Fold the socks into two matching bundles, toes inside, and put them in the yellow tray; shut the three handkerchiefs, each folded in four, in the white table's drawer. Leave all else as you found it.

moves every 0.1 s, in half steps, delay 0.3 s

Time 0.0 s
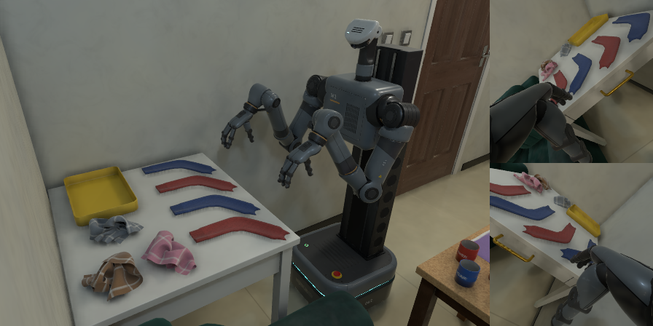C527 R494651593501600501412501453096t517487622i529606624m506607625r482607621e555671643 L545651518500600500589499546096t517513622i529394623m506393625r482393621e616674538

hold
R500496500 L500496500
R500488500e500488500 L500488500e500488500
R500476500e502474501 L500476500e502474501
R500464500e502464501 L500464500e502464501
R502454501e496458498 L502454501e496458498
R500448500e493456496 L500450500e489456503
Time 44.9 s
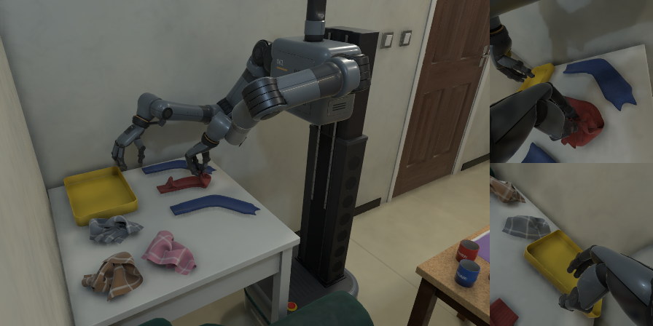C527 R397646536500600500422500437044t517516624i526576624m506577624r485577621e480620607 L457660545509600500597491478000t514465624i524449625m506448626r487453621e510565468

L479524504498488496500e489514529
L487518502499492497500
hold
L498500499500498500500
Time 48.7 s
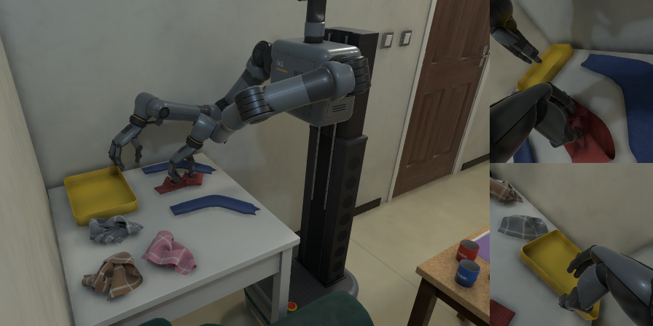C527 R395645536500600500422500437044t517516624i526576624m506577624r485577621e479621606 L443667548511599502597488520028t517476623i526431625m506431625r485430621e505574483

L509432489500510504500
L528440470499514506500
L548456452499518509500
L557472441499518509500e535466420
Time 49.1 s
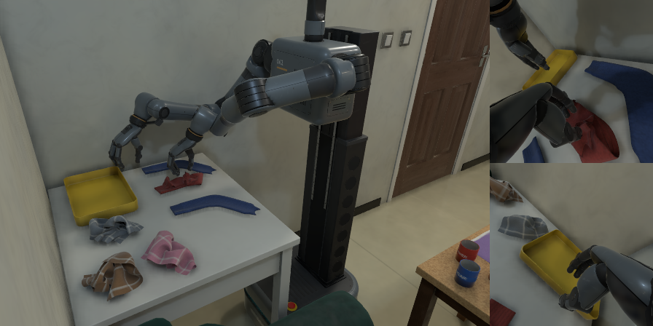C527 R395645536500600500422500437044t517516624i526576624m506577624r485577621e479620606 L443655547509600502598491516028t517476623i526431625m506431625r485430621e505566478

L559480438500518507500e541470422
L559488435499518506500e550478423
L555494433500516504500e555478426
L555496430499516502500
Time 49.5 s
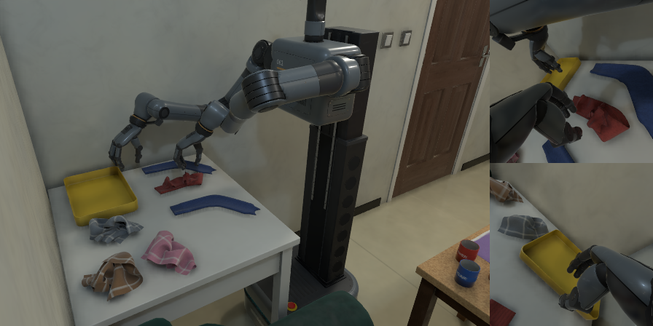C527 R395645536500600500422500437044t517516624i526576624m506577624r485577621e479620606 L454647535502600500600498503028t517476623i526431625m506431625r485430621e513558461

L551498428500514500500
L549498427501514498500
L549498427499514497500e574478449
L548500426498512499500e574474456
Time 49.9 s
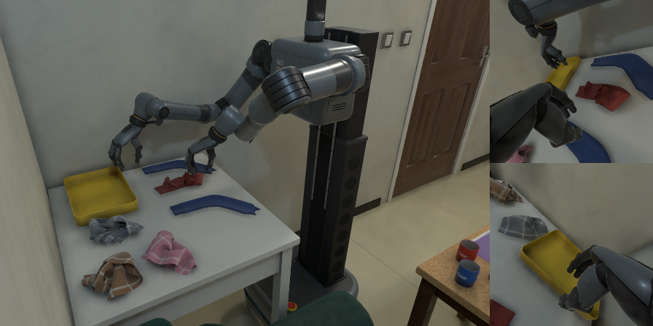C527 R395645536500600500422500437044t517516624i526576624m506577624r485577621e479620606 L464646522499600500600501492028t517476623i526431625m506431625r485430621e523555449

L544500428498512499500
L536500442501510498500
L525502459501506498500
L512500477
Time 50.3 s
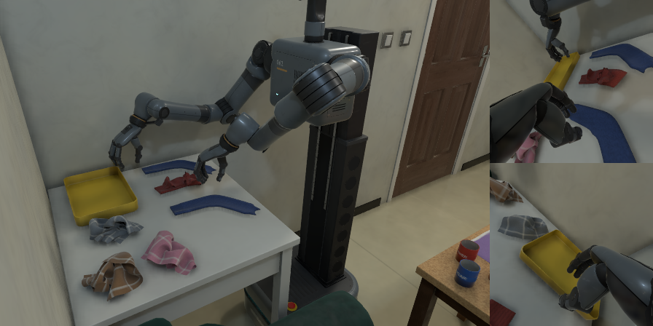C527 R395645536500600500422500437044t517516624i526576624m506577624r485577621e479620606 L476645504499600500598501481028t517476623i526431625m506431625r485430621e543549435

L501500494498502499500
hold
hold
R517500506500504500500t500504500i500498500m500497500r500496500
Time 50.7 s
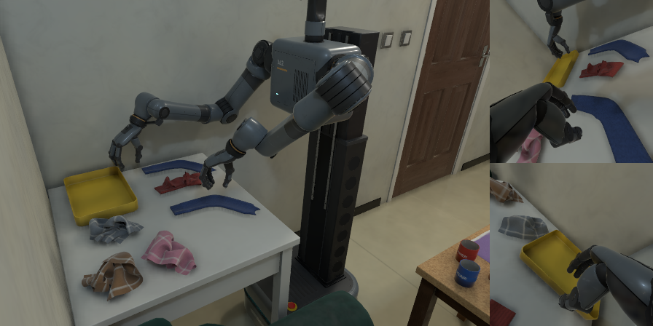C527 R395645536500600500422500437044t517516624i526576624m506577624r485577621e479620606 L479645498500600500598500478028t517476623i526431625m506431625r485430621e550548432

R536500510500508500500t500506500i500496500m500495500r501494500
R558502517500512500500i500496500
R574504522500516500500t500505500i500496500m500495500r500495500
R579506525498518499500t500505500i500496500m500495500
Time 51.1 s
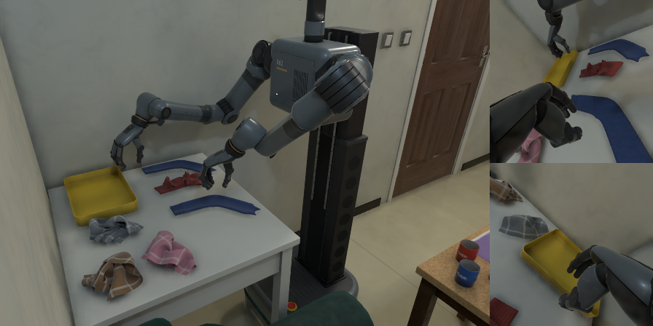C527 R397646537500600500421500439041t517518624i526576624m506576624r485575621e480621607 L479645498500600500598500478028t517476623i526431625m506431625r485430621e550548432

R577508524498518499500i500496500
R578510522501518498500t500505499i500498500m500499500
R578512522501518498500t501513497i499493499m500497499
R578512522500518500500t500502499i500499500m500499500
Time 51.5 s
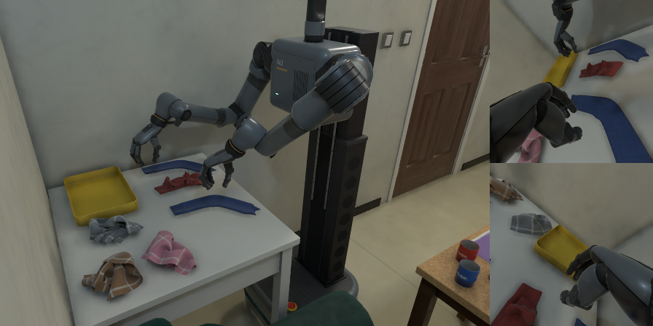C527 R415647542500600499413499450028t517525624i526570624m506569624r485569621e496628614 L479645498500600500598500478028t517476623i526431625m506431625r485430621e550548432

R580512523500518500500t500497500m500500501
R580514523501518498500m500501501
R576518521501518498500
R576522521501518498500t500498501
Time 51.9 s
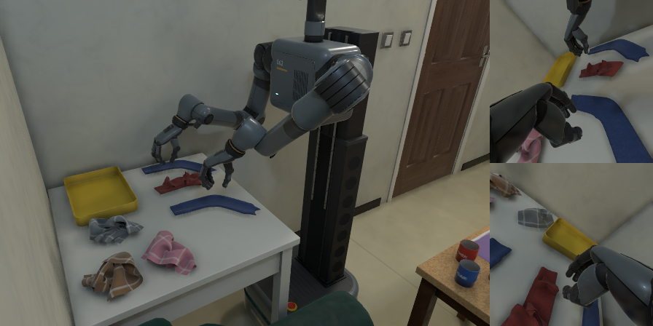C527 R432649547499600499407499463021t517530622i525567624m506567624r485569621e513631618 L479645498500600500598500478028t517476623i526431625m506431625r485430621e550548432

R574526522501518498500
R571532522501516498500
R565536521500516500500e569480526
R551538517500514500500e551482520
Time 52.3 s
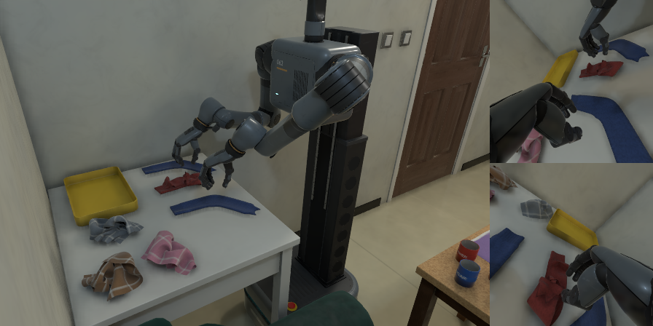C527 R447653551500600500403500475026t517526623i525568624m506568625r485569621e526630622 L479645498500600500598500478028t517476623i526431625m506431625r485430621e550548432

R533532511501508498500e535486512
R514520504501504498500e516492505
Re504498500
R500500500
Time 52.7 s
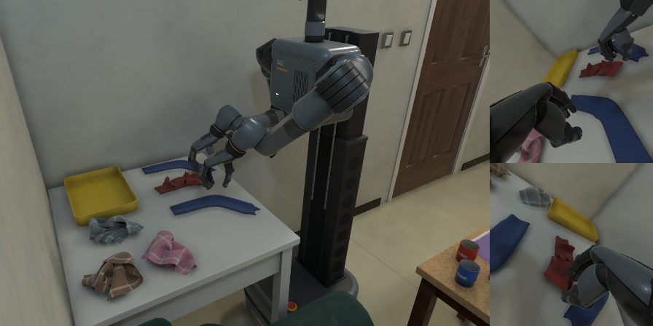C527 R461661555500600500401500486026t517525624i525568624m506568625r485569621e542626627 L479645498500600500598500478028t517476623i526431625m506431625r485430621e550548432

hold
hold
hold
R498508499
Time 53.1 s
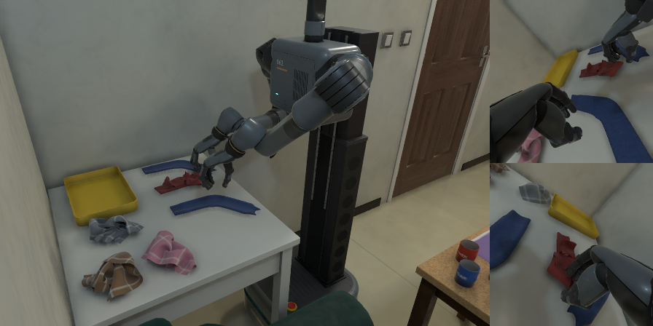C527 R461662555500600500401500487026t517525624i525568624m506568625r485569621e543626627 L479645498500600500598500478028t517476623i526431625m506431625r485430621e550548432

R499516497
R499518497
R498518499
R496516500
R496516500
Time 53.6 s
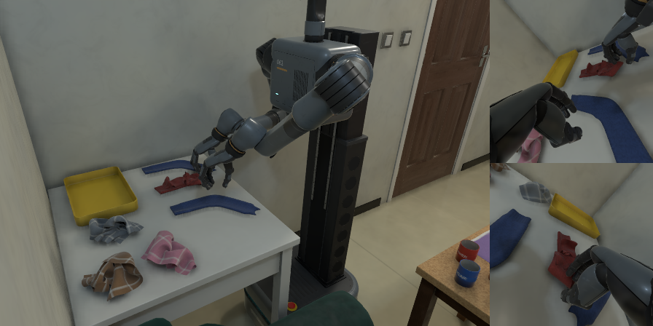C527 R461663555500600500401500487026t517525624i525568624m506568625r485569621e543626627 L479645498500600500598500478028t517476623i526431625m506431625r485430621e550548432

R496510500
hold
R500500500
hold
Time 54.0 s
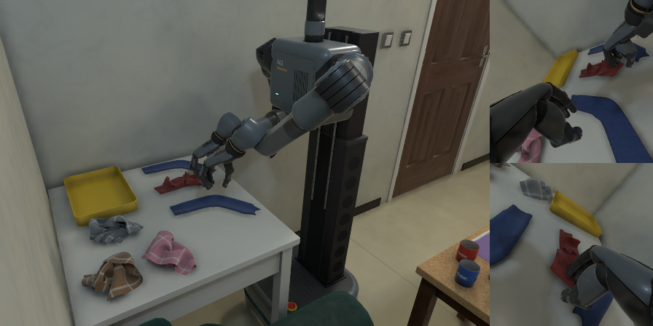C527 R460667555500600500401500487026t517525624i525568624m506568625r485569621e543626626 L479645498500600500598500478028t517476623i526431625m506431625r485430621e550548432

R502502501
R500510500
R500516500
R500514500
hold
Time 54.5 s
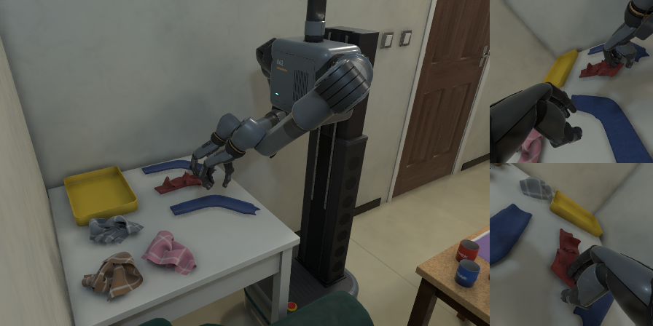C527 R460668555500600500401500487026t517525624i525568624m506568625r485569621e543626626 L479645498500600500598500478028t517476623i526431625m506431625r485430621e550548432

Ri500502501m500501500
hold
R502506501
Ri500503501
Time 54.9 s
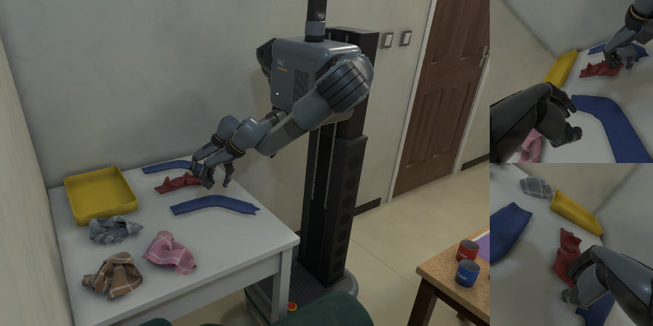C527 R460669555499600500401499487025t517525624i525567624m506567624r485569621e543626627 L479645498500600500598500478028t517476623i526431625m506431625r485430621e550548432

Rm500502500
hold
Ri500503501
Rm500501501
hold
Ri500503501
R500508500500500500500
R500508500499500506500
R502508501499500513500i500504501
R503508502498500515500m500500501
R503508502498500515500
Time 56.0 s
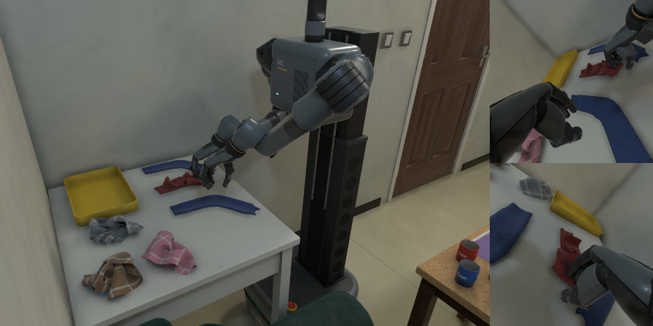C527 R460669555497600499401496487026t517525624i525567625m506568625r485569621e544625627 L479645498500600500598500478028t517476623i526431625m506431625r485430621e550548432

R502508501499500509500
R500506500501500503500
Ri500502500m500500499
hold
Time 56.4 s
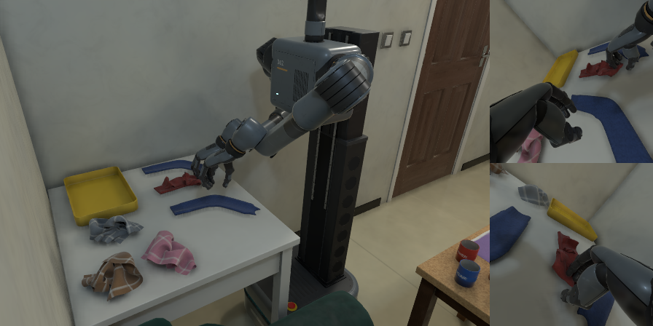C527 R460669555486599497402486487027t517525624i526569625m506569625r485569621e547623629 L480645498500600500598500478028t517476623i526431625m506431625r485430621e550548432

Ri500501500
Rt500503500i500496500m500496500r500496500
R497506501t500505500i499494500m500495500r501494500
R496506500i499493500m500495500r501494500
R493506500t500505500i499492500m500495500r501494499
Rt500505500i499492499m500495500r501494499
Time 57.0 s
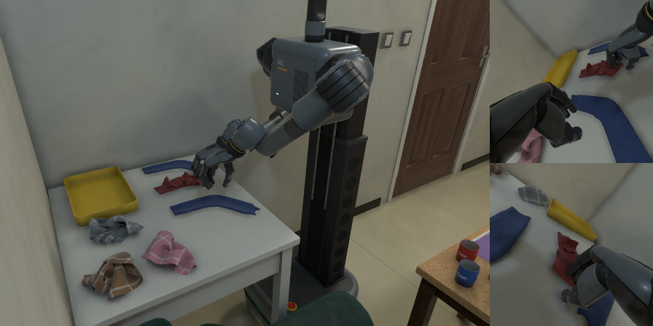C527 R460669555486599497402486487025t517526624i525568625m506567625r486567621e547623629 L479645498500600500598500478028t517476623i526431625m506431625r485430621e550548432

R497506501t500505500i499492499m500495500r501494500
R497506501t500505500i499492499m500495500r500495500
R497506501t500505500i499493499m500495500r500495500
R497506501t500505500i499493499m500495500r500495500
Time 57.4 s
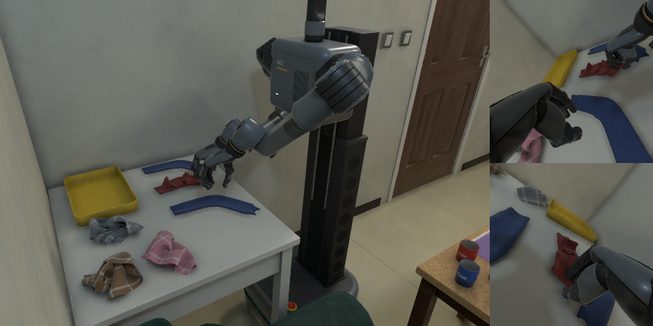C527 R459669555486599497402485487013t517532624i525561625m506561625r486559621e547623629 L479645498500600500598500478028t517476623i526431625m506431625r485430621e550548432

R497508501t500505500i499493500m500495500r500495500
R496508502t500505500i499494500m500495500r500495500
Rt500506500i499493499m500494500r500495500
Rt500507500m500494500
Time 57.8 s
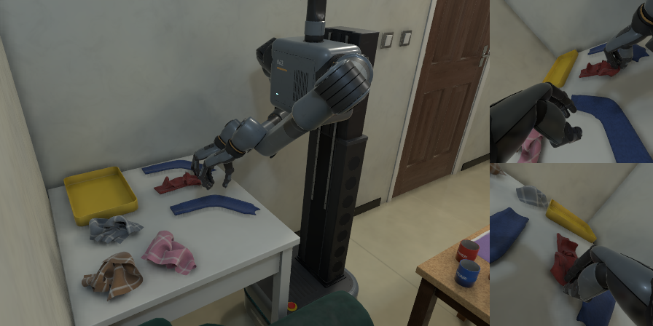C527 R458669554485599497402485487000t517538624i524554625m506555625r487552621e546624628 L479645498500600500598500478028t517476623i526431625m506431625r485430621e550548432

Rt501509497i499494498m500497498
Rt503524490i499486494m500492496
Rt506537480i498478489m500488493
Rt507539478i498475487m500488494
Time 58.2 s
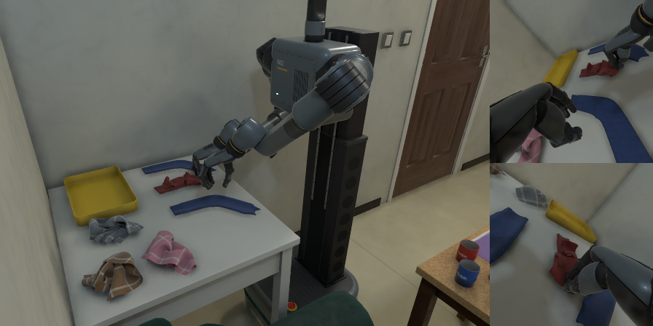C527 R457669554485599497402485487000t516541625i524550625m506551626r487548621e546624628 L479645498500600500598500478028t517476623i526431625m506431625r485430621e550548432

Rm500489494
Rt508535479
R500500500500500500500
R498494499
R496492500501500498500
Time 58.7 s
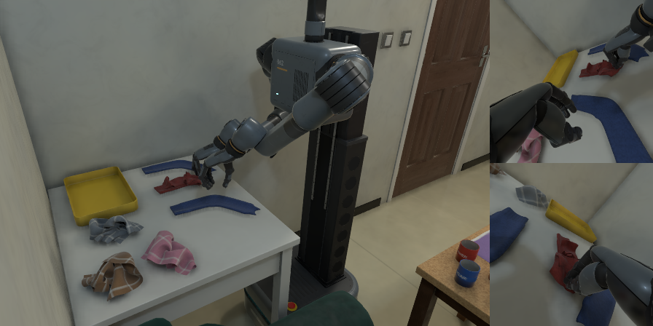C527 R457669554485599497402485487000t515546623i524550625m506550625r487548621e546624628 L479645498500600500598500478028t517476623i526431625m506431625r485430621e550548432

R494486499
R494480499
R495476497
R495480497
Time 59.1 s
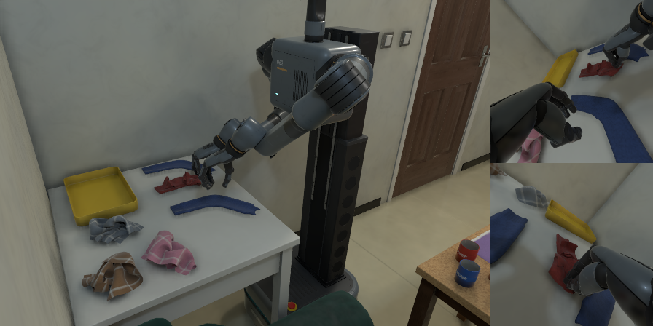C527 R457668554486599498402486487000t515547623i524550625m506550625r487548621e545624628 L479645498500600500598500478028t517476623i526431625m506431625r485430621e550548432

R497488498
hold
hold
Rt502496501i500501500m500501500r500504500
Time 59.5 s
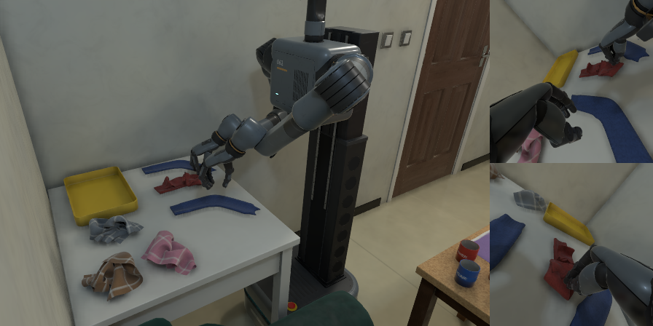C527 R456663554486599498402486487000t515547623i524550625m506550625r487548621e544625627 L479645498500600500598500478028t517476623i526431625m506431625r485430621e550548432

hold
hold
Rt501500500i500498499
Rt501505498i500495498m500499499
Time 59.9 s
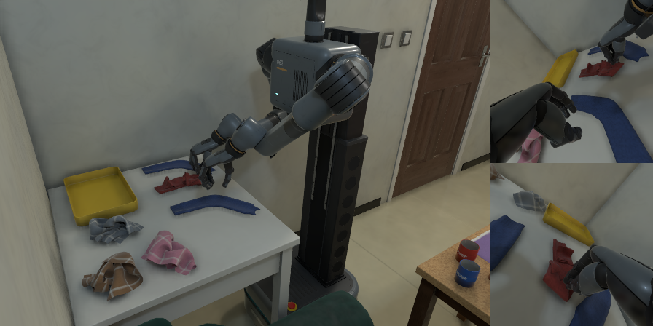C527 R456663554486599498402486487000t516545623i524552625m506550625r487549621e544625627 L479645498500600500598500478028t517476623i526431625m506431625r485430621e550548432

Rt501504498i500496498
Rt501503499i500497499m500500499
Rt500500499i500498499m500501500
Rt500501499
R503498499501500503500t500499500i500500499m500502501r500502500
R507496497499500509500t500491501i501508501m500509501r499509500
R510494495496498514500t500482501i501515502m500518501r499513500
R513494494497498520500t500480500i502517501m500514500r499517500
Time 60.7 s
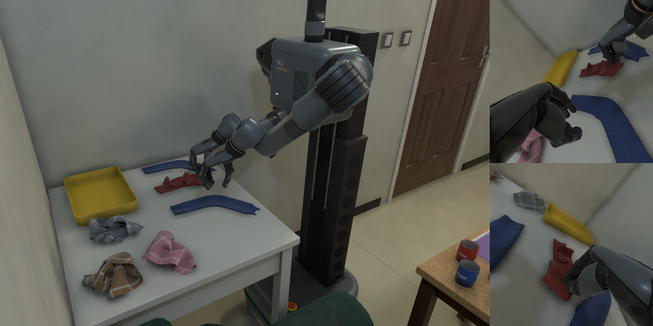C527 R456663554486599498402486487000t516543623i524553625m506551624r487551621e544625627 L479645498500600500598500478028t517476623i526431625m506431625r485430621e550548432

R512494491497498524500m500512500
R511496490497498524500i501506499
R511502490495498523500t501498500
R506504490495496523500
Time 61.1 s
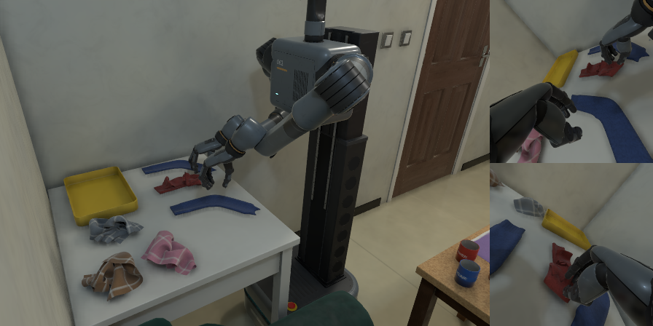C527 R458662552474596496405473486024t516526623i525567626m506566625r486566621e549623629 L479645498500600500598500478028t517476623i526431625m506431625r485430621e550548432

R502510492497496524500i500500499
R498514492494498525500t500501500
R494516491495498520500
R489516491496498514500
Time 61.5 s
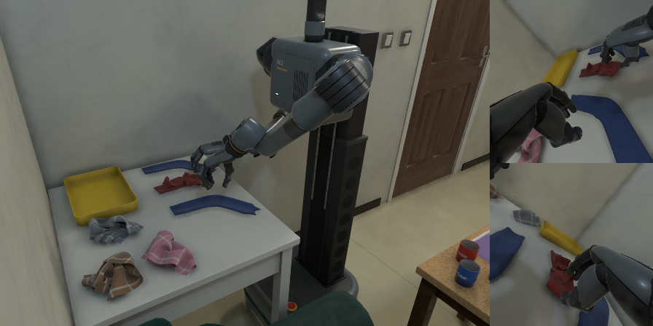C527 R459662550459591493410459485032t516522623i526571625m506571625r485571621e551621631 L479645498500600500598500478028t517476623i526431625m506431625r485430621e550548432

R487514494499498509500
R486510496
R491506499
R497502501
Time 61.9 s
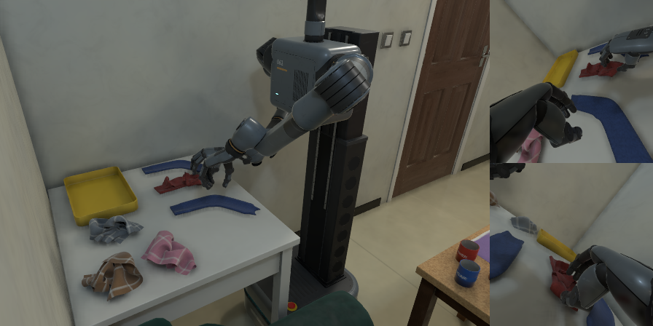C527 R457665548445583490418444485031t517523623i526571624m506571625r485571621e547622632 L479645498500600500598500478028t517476623i526431625m506431625r485430621e550548432

hold
hold
hold
R496500500
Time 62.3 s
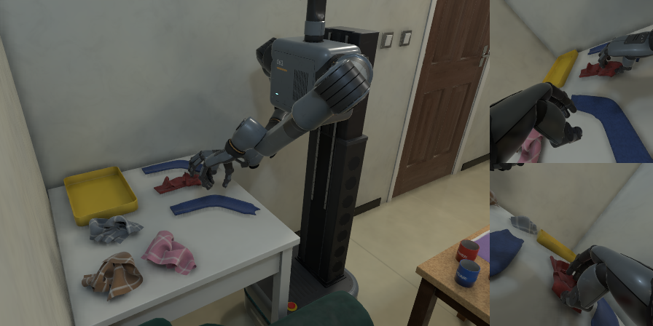C527 R455666548444583490419444485031t517523623i526571624m506571625r485571621e546622632 L479645498500600500598500478028t517476623i526431625m506431625r485430621e550548432

R493502500
R488502500
R486502501
R484500499
R485500498
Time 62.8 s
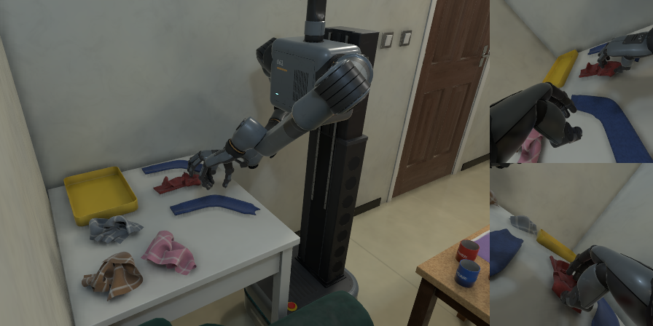C527 R454666548444583490419444485031t517523623i526571624m506571625r485571621e545623631 L479645498500600500598500478028t517476623i526431625m506431625r485430621e550548432

R487500499
R487500499
R488500497
R491500499
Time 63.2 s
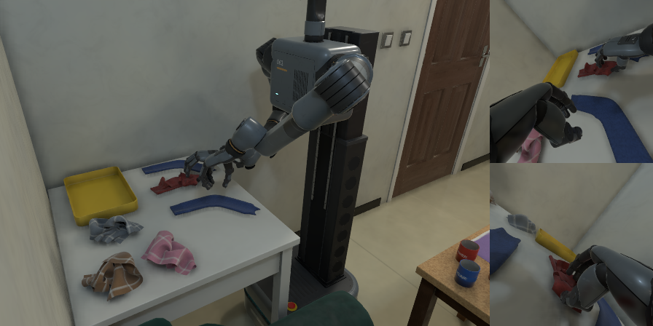C527 R450666548445583490419444485031t517523623i526571624m506571625r485571621e543624630 L479645498500600500598500478028t517476623i526431625m506431625r485430621e550548432

hold
hold
hold
R500494500499500497500t500505500i500495500m500494499r500495500
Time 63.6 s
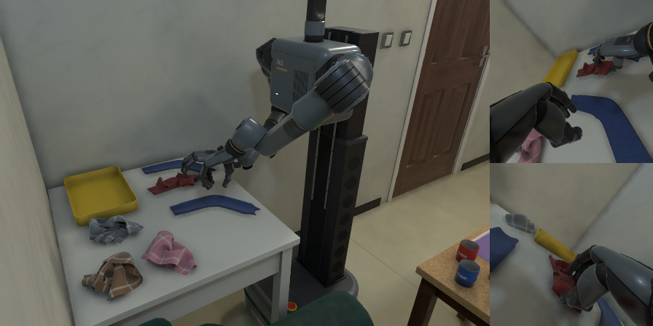C527 R448666547445583490419444485031t517523623i526571624m506571625r485571621e542624630 L479645498500600500598500478028t517476623i526431625m506431625r485430621e550548432

R500490500500500496500t500509500i499490500
R500484500502500492500t500506500i499494500m500494499r500495500
R502480501502500489500i500496500m500495500r500495500
R500484500502500482500t500503500i500498500r500496500
R498490499504500479500m500500499r501494500
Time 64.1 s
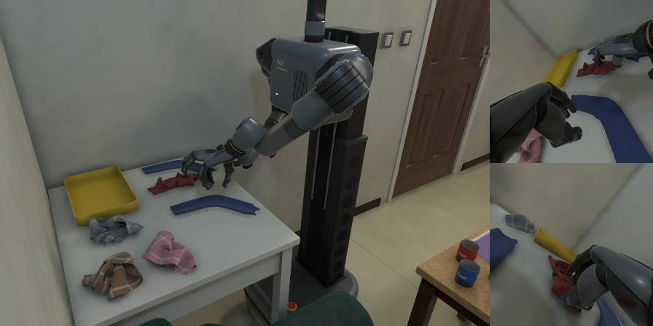C527 R448665548447584490417446485021t517528623i525565625m506566624r486567621e544624629 L479645498500600500598500478028t517476623i526431625m506431625r485430621e550548432

R497494498505500477500t502515496i499491498m500497499r500495500
R498496496505500477500t501500500i500499500m500500501r500499500
R499496494505500477500t501509497i500495498m500496499
R500498496505500477500t499494502i500504501m500500501r500502500
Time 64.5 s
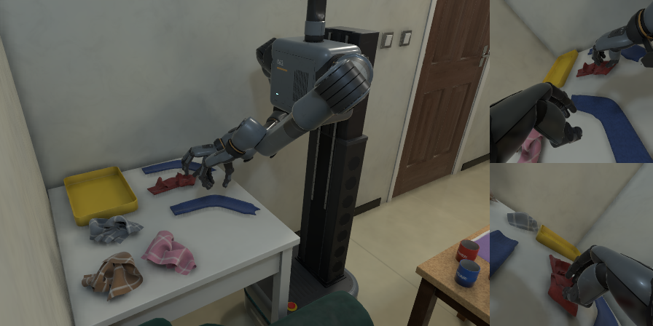C527 R449662548457590492412456484014t517531623i525562625m506562624r486562621e545625627 L479645498500600500598500478028t517476623i526431625m506431625r485430621e550548432

R499502497505500477500e474512484
R497504498505500480500
R498510499503500483500
R500516500503500488500
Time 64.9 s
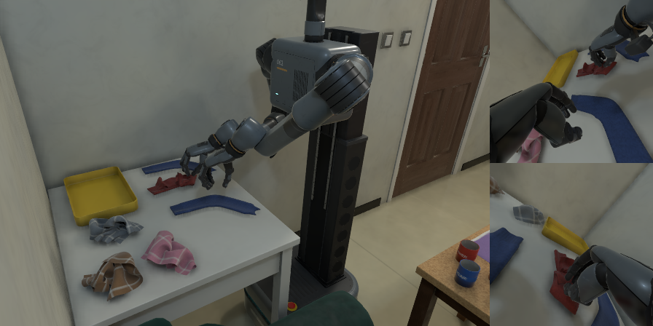C527 R449662547475597495405475483006t517537622i525559624m506560624r486561621e540628623 L479645498500600500598500478028t517476623i526431625m506431625r485430621e550548432

R498514499502500492500
R499512502
R499506502
hold
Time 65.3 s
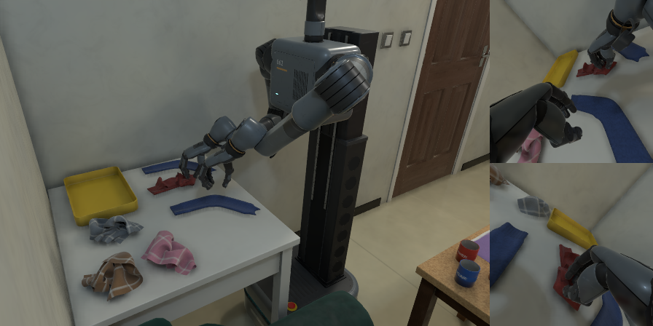C527 R449665547487599497403487482012t517533623i525561624m506561625r486561621e537630620 L479645498500600500598500478028t517476623i526431625m506431625r485430621e550548432

hold
hold
R500504500
R500510500
R500512500
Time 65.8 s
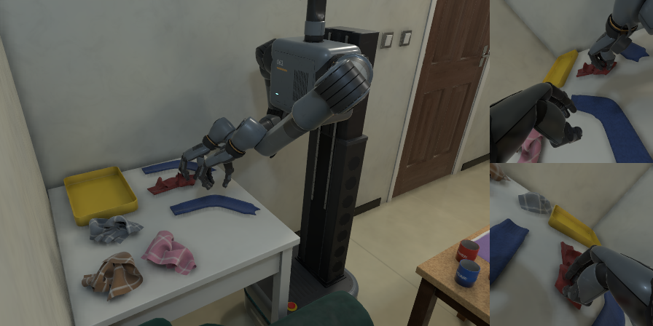C527 R449666547488599497402487482012t517533623i525561625m506561625r486561621e537630620 L479645498500600500598500478028t517476623i526431625m506431625r485430621e550548432

R500508500
R500504500
R500504500
hold
